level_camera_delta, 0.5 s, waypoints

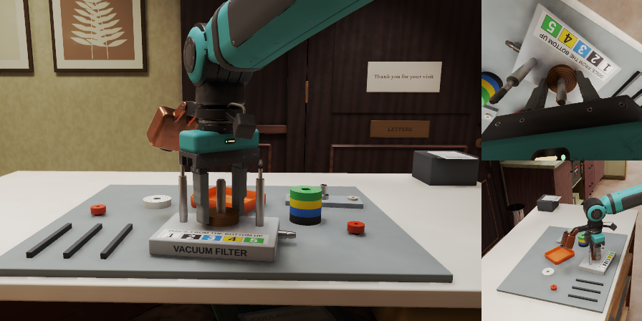R -29 173 563, 0 100 0, -79 0 -61, 53. Base. Camera 231, 0 17 99, 100 0 0

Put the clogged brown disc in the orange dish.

R500428503500500500490 B500500500
